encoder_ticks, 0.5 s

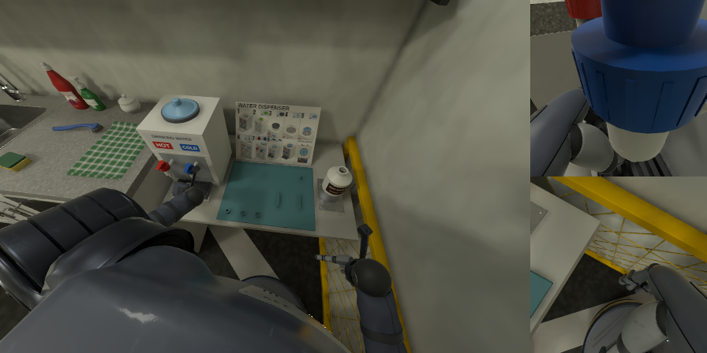R joints -14 14 -27 129 -2 -96 104, 326 -104 120, 6 58 -81, 36 -77 -53, 96, tips 15 -12 123, 21 106 124, 4 106 125, -13 107 122, -28 104 102. L joints -23 37 -1 96 -19 -70 145, 353 561 50, 52 24 -82, 34 -94 -6, 6, tips 17 -31 125, 16 -60 126, 7 -44 66, -10 -41 59, -22 -40 54. Torso joints 782. Base. Head 28 54. Camera 115 35 763, 52 28 -81, 47 -88 0
1884,2206,1744,3513,2026,953,3235,96,15,-12,123,21,106,124,4,106,125,-13,107,122,-28,104,102,1789,2471,2036,3136,1827,1255,3698,6,17,-31,125,16,-60,126,7,-44,66,-10,-41,59,-22,-40,54,782,0,0,2048,2367,2664

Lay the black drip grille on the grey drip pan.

1883,2206,1745,3514,2027,953,3235,96,15,-12,123,21,106,124,4,106,125,-13,107,122,-28,104,102,1679,2490,2081,3270,1838,1202,3709,12,15,-28,125,15,-66,126,7,-44,69,-10,-41,62,-22,-40,58,782,0,0,2048,2366,2663
